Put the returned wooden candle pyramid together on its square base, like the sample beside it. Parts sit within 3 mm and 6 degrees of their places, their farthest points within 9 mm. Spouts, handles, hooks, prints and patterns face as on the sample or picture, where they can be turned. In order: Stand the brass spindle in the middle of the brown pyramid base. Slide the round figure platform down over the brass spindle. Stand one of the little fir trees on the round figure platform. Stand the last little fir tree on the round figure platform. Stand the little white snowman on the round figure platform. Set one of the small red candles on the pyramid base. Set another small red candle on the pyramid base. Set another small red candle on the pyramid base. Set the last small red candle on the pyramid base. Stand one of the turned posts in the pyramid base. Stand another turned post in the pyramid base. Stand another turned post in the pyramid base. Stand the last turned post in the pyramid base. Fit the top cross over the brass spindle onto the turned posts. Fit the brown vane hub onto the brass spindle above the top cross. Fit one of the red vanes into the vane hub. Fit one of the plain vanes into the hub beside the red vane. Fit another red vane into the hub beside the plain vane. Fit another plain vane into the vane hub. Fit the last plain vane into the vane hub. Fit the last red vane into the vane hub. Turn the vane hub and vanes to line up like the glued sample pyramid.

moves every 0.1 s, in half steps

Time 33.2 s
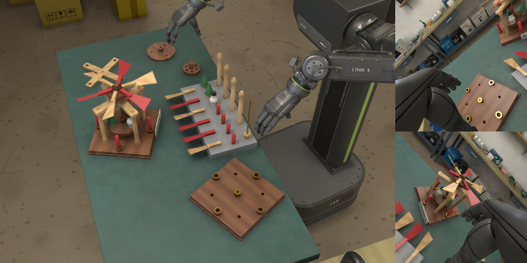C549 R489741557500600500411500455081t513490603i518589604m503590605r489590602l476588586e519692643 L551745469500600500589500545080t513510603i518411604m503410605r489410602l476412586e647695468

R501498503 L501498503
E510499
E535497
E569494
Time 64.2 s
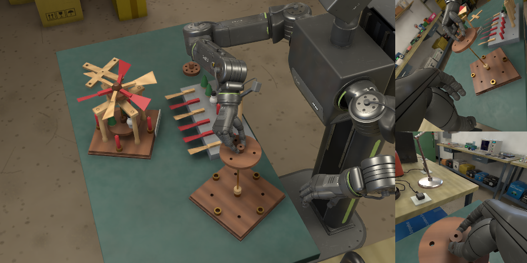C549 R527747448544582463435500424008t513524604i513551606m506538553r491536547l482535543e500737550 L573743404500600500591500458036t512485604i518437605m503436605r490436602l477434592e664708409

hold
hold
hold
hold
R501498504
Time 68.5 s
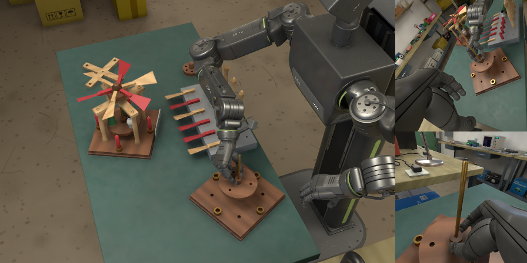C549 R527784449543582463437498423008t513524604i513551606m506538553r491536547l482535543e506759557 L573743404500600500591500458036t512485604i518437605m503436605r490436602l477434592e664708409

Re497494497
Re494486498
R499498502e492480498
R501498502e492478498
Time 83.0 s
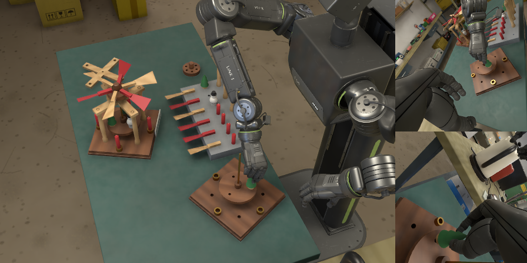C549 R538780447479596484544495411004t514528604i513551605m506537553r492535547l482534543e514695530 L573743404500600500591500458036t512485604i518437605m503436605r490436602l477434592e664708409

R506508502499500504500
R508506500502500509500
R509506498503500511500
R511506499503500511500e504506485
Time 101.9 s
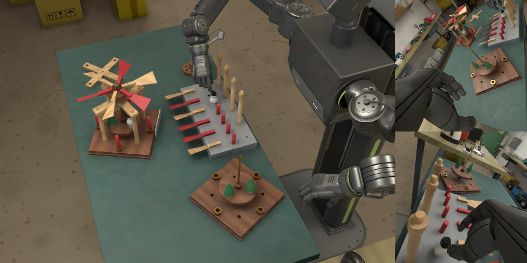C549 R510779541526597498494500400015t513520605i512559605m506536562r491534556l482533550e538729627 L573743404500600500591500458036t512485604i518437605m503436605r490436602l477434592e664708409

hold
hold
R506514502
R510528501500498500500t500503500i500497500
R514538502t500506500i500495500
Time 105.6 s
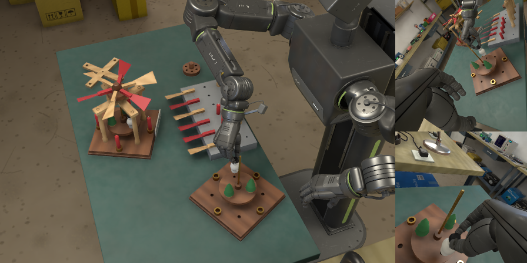C549 R526772457522597487445502416002t513528605i513549606m506537553r492536547l482535543e501712552 L573743404500600500591500458036t512485604i518437605m503436605r490436602l477434592e664708409

R502514501t501507498i501494498m500500501
Rt501506498m500500502r500499502l501500501
Rm500500503l501499502
Rr500499502
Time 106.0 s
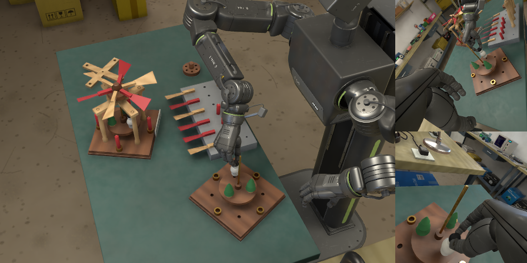C549 R526774457522597487445501416003t513528605i513550606m506537555r492535549l482534544e501713551 L573743404500600500591500458036t512485604i518437605m503436605r490436602l477434592e664708409

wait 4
R501498504
hold
hold
hold
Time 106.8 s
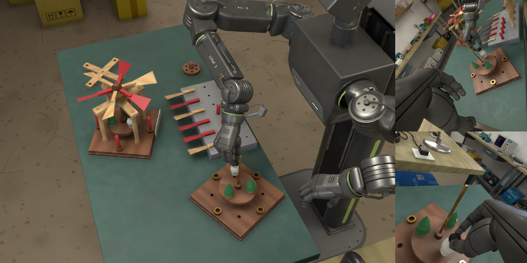C549 R526774457522597487445501416003t513528605i513549606m506537556r492535550l482534545e501713551 L573743404500600500591500458036t512485604i518437605m503436605r490436602l477434592e664708409

R501506502497500503500
R501510502495500505500
R501510502
hold
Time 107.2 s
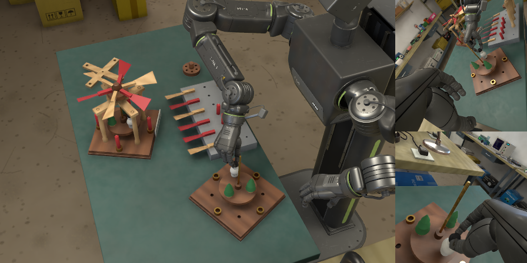C549 R526775457520597485445499416003t513528605i513549606m506537556r492535550l482534545e501715552 L573743404500600500591500458036t512485604i518437605m503436605r490436602l477434592e664708409

hold
hold
R501502502
R501506504
R502508509496500499500
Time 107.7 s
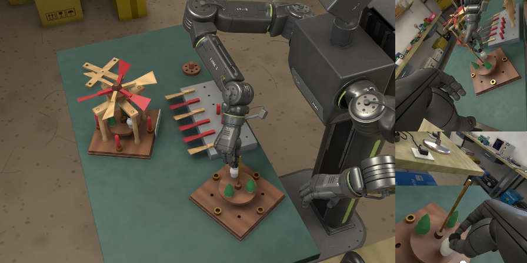C549 R526776457520597485445498416003t513528605i513549606m506537556r492535550l482534545e501716552 L573743404500600500591500458036t512485604i518437605m503436605r490436602l477434592e664708409

R501506511492500498500
R501506513490500497500
R501504513488502499500
R501506513490502499500
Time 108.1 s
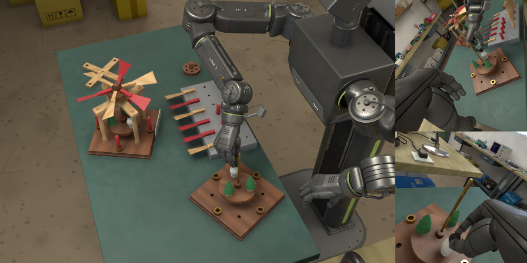C549 R526777459521595479445494417003t513528605i513549606m506537556r492535550l482534545e500719555 L573743404500600500591500458036t512485604i518437605m503436605r490436602l477434592e664708409

R501506513490500499500e496514522
hold
hold
hold
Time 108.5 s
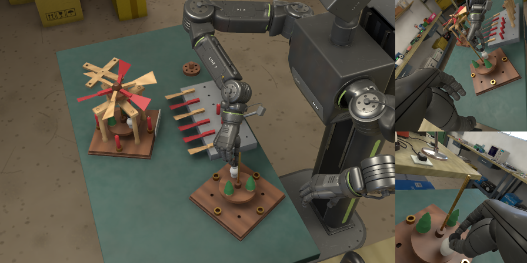C549 R526778460522595476445491417003t513528605i513549606m506537556r492535550l482534545e500720558 L573743404500600500591500458036t512485604i518437605m503436605r490436602l477434592e664707409

hold
hold
R501504502t500508498i501492498m500499501r500500501l500500501
R502510501t500512497i502488496m500500499r500501500l500501500
R502514501t500513496m500500498r500501498l500501499
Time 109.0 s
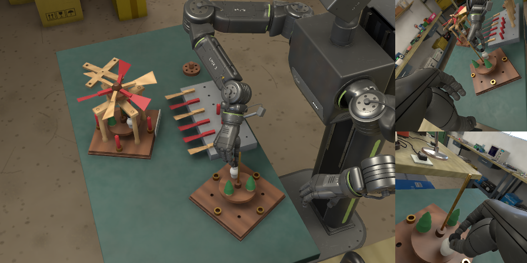C549 R526779460522595476445491417002t513528605i513549606m506537556r492535550l482534545e500721557 L573743404500600500591500458036t512485604i518437605m503436605r490436602l477434592e664707409

R502514501t501514496i502486495
Rt502516495i503484494m500500498l500500498
R501508502502500501500t502518493i503482492r500501498
Rt502520492i504480491m500501498
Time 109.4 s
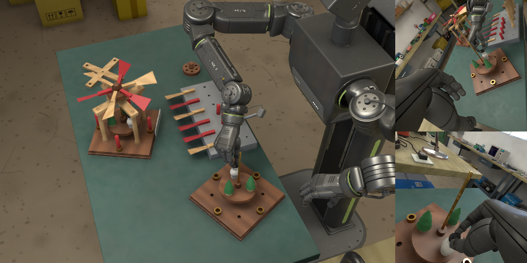C549 R526779460522595476445491417002t513529605i514549606m506537554r492536548l482534543e499722557 L573743404500600500591500458036t512485604i518437605m503436605r490436602l477434592e664707409

Rt502522491i504478490l500501499
Rt503524490i505476489
hold
R499504502
R499502502t501518493i503482492
R499500502t500506498i501494498
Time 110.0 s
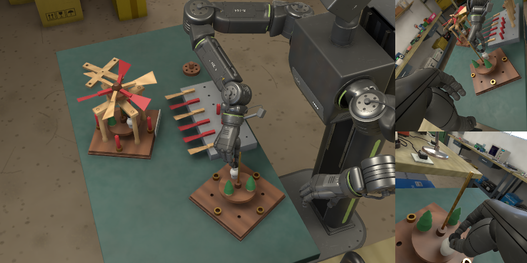C549 R526779459522595476445492417002t513529605i515549606m506538553r492537547l482535543e500722557 L573743404500600500591500458036t512485604i518437605m503436605r490436602l477434592e664707409

Rt499499500i499501500
R501498502
R501496504t500498500i499501500
R497480510t501497500i499502500
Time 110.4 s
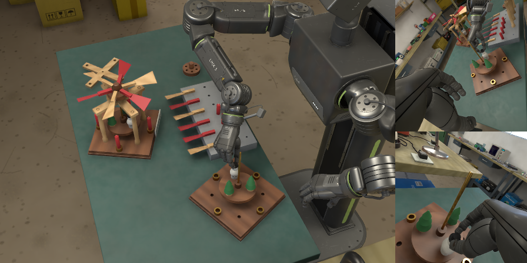C549 R526779459522595477445492417005t512527605i514551606m506538553r492537547l482535543e500721557 L573743404500600500591500458036t512485604i518437605m503436605r490436602l477434592e664707409

R492464514t501498500i499501499
R492458523499490502500t500494500i498507499m500499503r500499502l500499502
R496464530503480505500t500494500m500497504
R500478537505468505500m500497505r500498506l501498504
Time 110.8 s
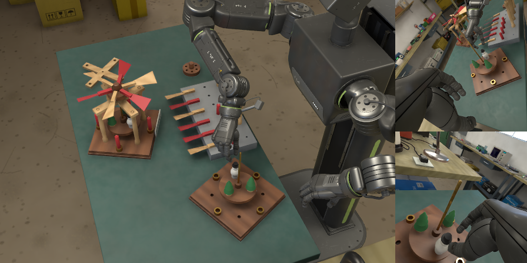C549 R524774462522595477447492415010t513523605i513555605m506538554r492536548l481535544e500716561 L573743404500600500591500458036t512485604i518437605m503436605r490436602l477434592e664707409

R503490542506462508500t500498500m499500505r500499503l501498503e512454534
R503500542506458508500m499501504l501499504
R505502543506458508500m500500502r500500502l500500503
R505504543506458510500m500500502
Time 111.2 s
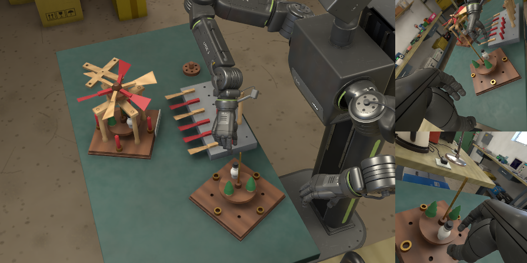C549 R525773470521597487471493405015t513520605i512559605m505536560r492535552l482533548e502709567 L573743404500600500591500458036t512485604i518437605m503436605r490436602l477434592e664708409

R505508543503458511500m500500502
R506512541501456511500r500500502l500500501
R506516541499456510500
R506518541499456510500m500501501e500516525
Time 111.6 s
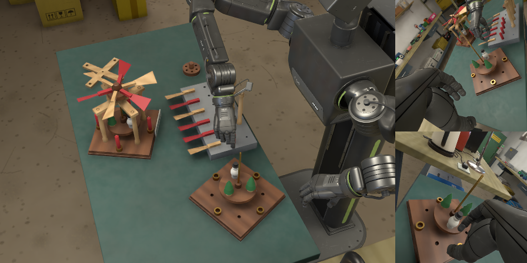C549 R525774476518598493493494400015t513520605i512559605m505536561r492534554l482533550e503708572 L573743404500600500591500458036t512485604i518437605m503436605r490436602l477434592e664708409

R506520541499456510500r500499501e498522531
R506520541499456512500e497534526
R506520541501458513500e497540526
R508518541501458513500e499536529
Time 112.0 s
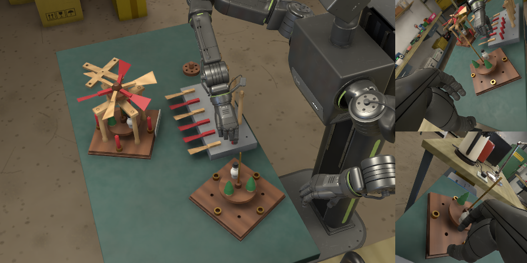C549 R526778484512599496523494403015t513520605i512559605m505537562r492534555l482533550e503712577 L573743404500600500591500458036t512485604i518437605m503436605r490436602l477434592e664707409

R508520541501458511500e500534525
R506518541499456510500e501534521
R506520541499456510500e501530521
R506518541499458510500
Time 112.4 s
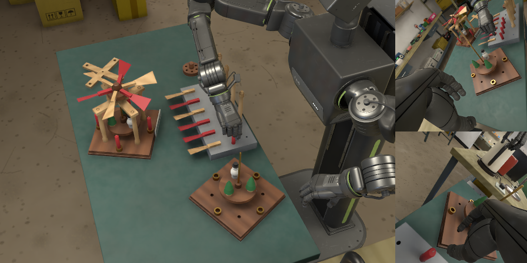C549 R527782491506600499547496412015t513520605i512559605m505537562r492533556l482533550e503718581 L573743404500600500591500458036t512485604i518437605m503436605r490436602l477434592e664707409

R506518539501460511500
R506514533502468509500
R504510524500476506500
R502506515501486504500
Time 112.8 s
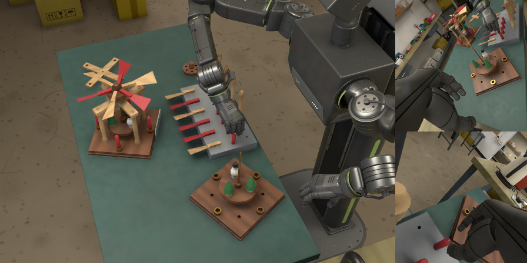C549 R527785496501600500564499423015t513520605i512559605m505537562r492533556l482533550e503721584 L573743404500600500591500458036t512485604i518437605m503436605r490436602l477434592e664707409

hold
hold
hold
R502516501
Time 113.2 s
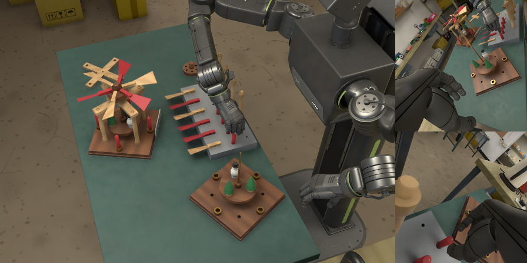C549 R527785497500600500566500425015t513520605i512559605m505537562r492533556l482533550e503722584 L573743404500600500591500458036t512485604i518437605m503436605r490436602l477434592e664707409

R502530501t500504500i501497500
R502540501t500506500i501495500
R501538502t500506500
R499526502t500506500i500495500
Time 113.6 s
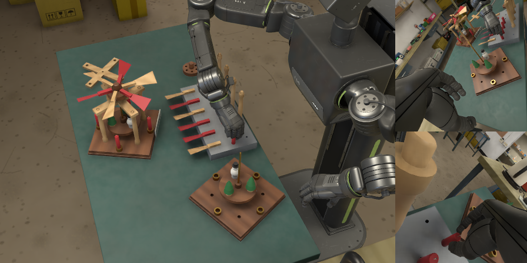C549 R527791497500600500566500425008t513525605i513555605m505537562r492533556l482533550e503725583 L573743404500600500591500458036t512485604i518437605m503436605r490436602l477434592e664707409

Rt500505500i500495500
Rt499505500i500495500
Rt499505500i500495500
Rt500504499i500496499
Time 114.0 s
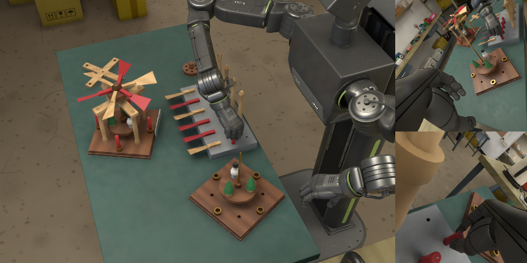C549 R527792497500600500566500425002t512529605i513551606m505537562r492533556l482533550e503726582 L573743404500600500591500458036t512485604i518437605m503436605r490436602l477434592e664707409

Rt501508497i501492497m500500498r500501498l500500499
Rt502509496i502491496m500500497r500500497l501500498
R502496501t502511496i502490496
R502480501t501511497i502490497m500500497r500500498l501500498
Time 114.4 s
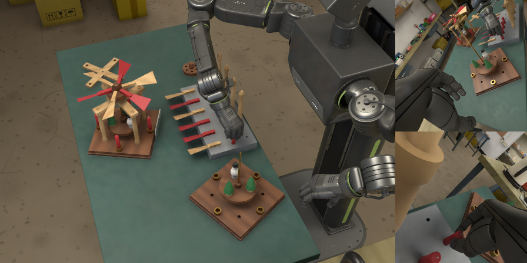C549 R527792497500600500566500425001t513530604i514550605m505537560r492534553l483533548e503726582 L573743404500600500591500458036t512485604i518437605m503436605r490436602l477434592e664707409

R504460501r500500498l500500498e502474507
R504444499m500500497r500500498e503468503
R508438492498504499500e504464501
R523450467500512500500m500500497r500500498l500500498
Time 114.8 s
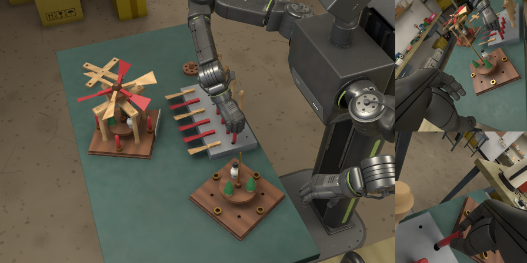C549 R528783496500600500565500424001t513530605i514550606m505537557r492534551l482533546e503721583 L573743404500600500591500458036t512485604i518437605m503436605r490436602l477434592e664708409

R541468438500524500500
R557482412500532500500
R564488399500538500500m500500498r499501498l500501498e495434377
R569490394498538499500
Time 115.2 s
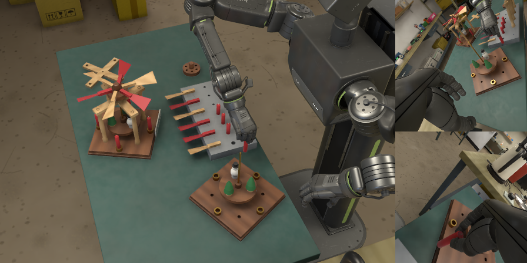C549 R537780481499600501550501413001t513530605i514551606m505537554r492534549l482534544e501712569 L573743404500600500591500458036t512485604i518437605m503436605r490436602l477434592e664708409

R569490394498538499500
R569490394498538499500
R565490393498540499500t502510497m500501499r500501499l500501499
R552492390498542499500
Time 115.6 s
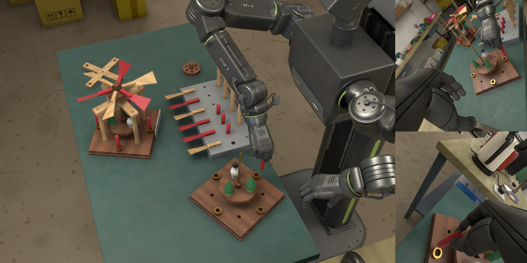C549 R548778462500600502529502404001t513530605i514551606m506538553r491535547l482535543e505704545 L573743404500600500591500458036t512485604i518437605m503436605r490436602l477434592e664708409

R531492384496544499500
R500494382496544501500
R474496386498542501500e523542419
R463506403498536501500e514560438
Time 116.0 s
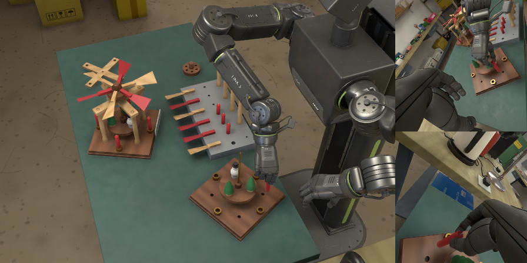C549 R549778444500600501507501400002t514530605i514550606m506538553r491535547l482535543e510708527 L573743404500600500591500458036t512485604i518437605m503436605r490436602l477434592e664708409

R466518427498528499500e505574456
R476530457e498578477
R487536478498508501500e498572485
R494528492e497548495
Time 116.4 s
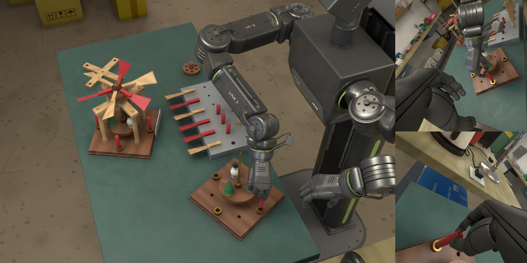C549 R544783434500600501494501400002t514530605i514550606m506538553r491535547l482535543e510720522 L573743404500600500591500458036t512485604i518437605m503436605r490436602l477434592e664708409

Re499528498
hold
hold
hold
R501502504
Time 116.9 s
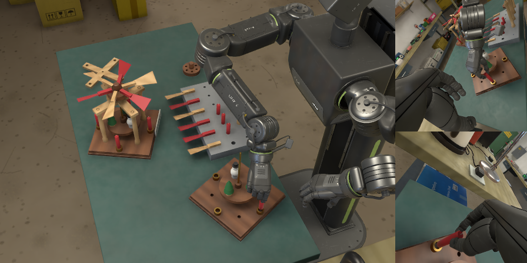C549 R544784433500600501494501400002t514530605i514550606m506538553r491535547l482535543e510724521 L573743404500600500591500458036t512485604i518437605m503436605r490436602l477434592e664708409

R503508505498500501500e497516503
R503510505e498530501
R501512502e498534501
R501512502499500502500e500532500
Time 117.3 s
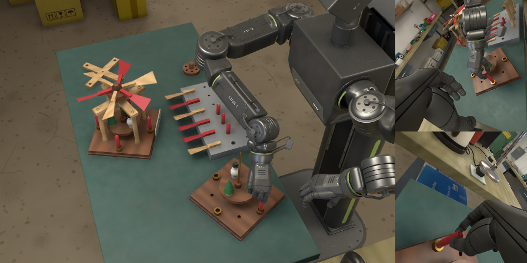C549 R544785434499600500494500400002t514530605i514550606m506538553r491535547l482535543e509727522 L573743404500600500591500458036t512485604i518437605m503436605r490436602l477434592e664708409

R499512502e499530502
hold
hold
hold
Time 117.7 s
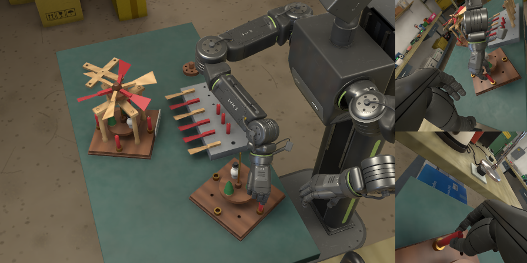C549 R544787433499600500494499400002t514530605i514550606m506538553r491535547l482535543e509731522 L573743404500600500591500458036t512485604i518437605m503436605r490436602l477434592e664707409

hold
R501506502t502514495i502486495r500501500
R501512502t502516494i502484494e502526499
R501516502e502534501
R501518502e501534502
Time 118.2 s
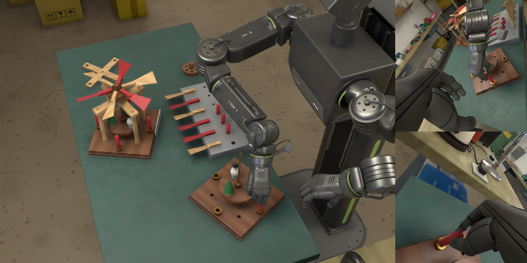C549 R544788434499600500494500400001t514530605i514550605m506538552r492536547l482535543e509734523 L573743404500600500591500458036t512485604i518437605m503436605r490436602l477434592e664707409

Re502522501
hold
hold
hold
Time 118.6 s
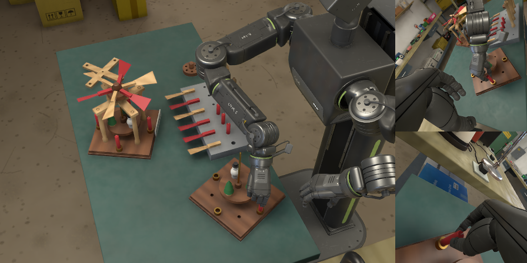C549 R544790434499600500494499400001t514531605i513550605m506538552r492536547l482535543e509736523 L573743404500600500591500458036t512485604i518437605m503436605r490436602l477434592e664708409

R501502502e502512499
R501500502t501512496i502488496e502516501
Rt501504499i501496499e501520502
R501498502t500499500i500501500e501518502
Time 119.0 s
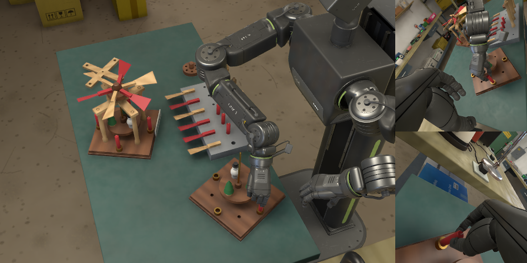C549 R544789434499600500494500400002t514530605i513551606m506538552r492536547l482535543e509738523 L573743404500600500591500458036t512485604i518437605m503436605r490436602l477434592e664708409

Rt500499500i500501500e502516501
R501496502t500498500i500502500
R501478502t500498500i499502500e499502502
R504454509500498500500e497492503
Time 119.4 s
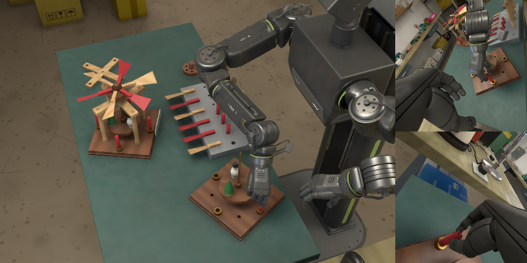C549 R544789434499600500494500400005t514528605i513553606m506538552r492536547l482535543e509740523 L573743404500600500591500458036t512485604i518437605m503436605r490436602l477434592e664708409

R510434532500490500500t500492500i500506500m500500502r500500501l500499501e487478519
R518426558500480500500m500499506r500500503l500498504e475464541
R525426585500468500500t499494500m500499504r500497504l500499503
R526430604500462500500i500501500m500500505r500498505l500500504
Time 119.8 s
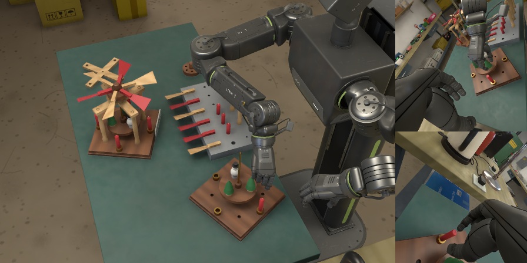C549 R547775444499600499507499400015t513520605i513559606m506537557r492534550l481534546e506735529 L573743404500600500591500458036t512485604i518437605m503436605r490436602l477434592e664708409

R519440617501458498500m500500505r500500503l501499503
R508450624502456499500r500500503l501499503
R493468628502456499500m500500502l501499502
R482480632502456499500m500500501r500499502
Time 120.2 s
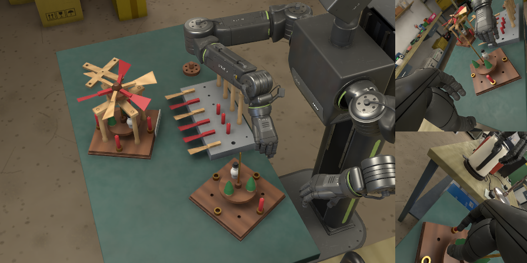C549 R548768464499600499532499405015t513520605i513559606m506537561r492534554l482533549e500731547 L573743404500600500591500458036t512485604i518437605m503436605r490436602l477434592e664708409

R473492634502458499500l500500501
R467498634502458499500r500500501
R463502631502458499500
R460510628502456499500
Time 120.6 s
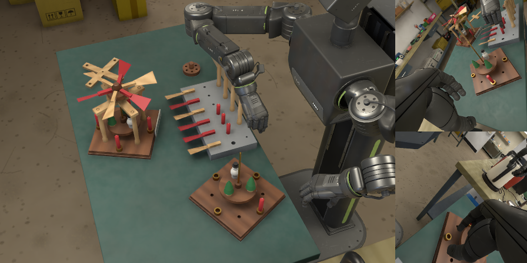C549 R542767487499600499554500416015t513520605i513559606m506537562r492534555l482533550e500734571 L573743404500600500591500458036t512485604i518437605m503436605r490436602l477434592e664708409

R450526617502454499500
R440546602502454499500e534528600
R430568579502456499500e529530570
R428580560502458501500e522530543
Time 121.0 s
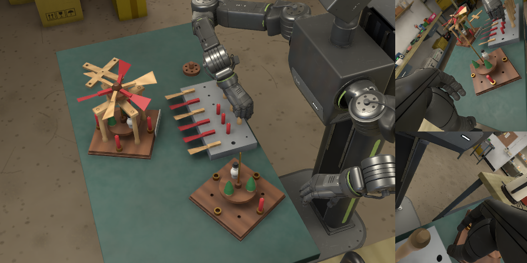C549 R531775503500600499575500433015t513520605i513559606m506537562r492534555l482533550e506739589 L573743404500600500591500458036t512485604i518437605m503436605r490436602l477434592e664708409

R437574541502466501500e513522522
R453556529500476500500e506504510
R473532518500486500500e501494504
hold
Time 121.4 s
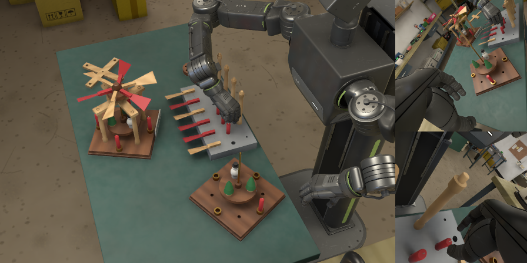C549 R524785508501600499583499445015t513520605i513559606m506537562r492534555l482533550e507741592 L573743404500600500591500458036t512485604i518437605m503436605r490436602l477434592e664707409

hold
hold
hold
R502516501
R502532501502500501500t500504500i500496500
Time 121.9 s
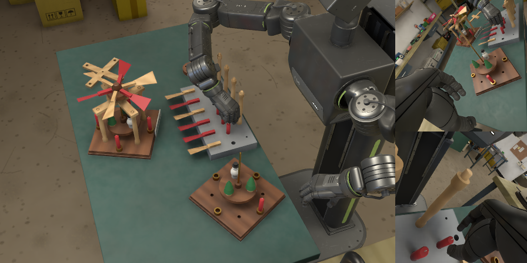C549 R523786508500600500583500445015t513520605i513559606m506537562r492534555l482533550e507741592 L573743404500600500591500458036t512485604i518437605m503436605r490436602l477434592e664708409

R502542501t500507500i500494500
R502538501i500494500
R502524501t500506500i500493500
R502512501t500506500i501493500
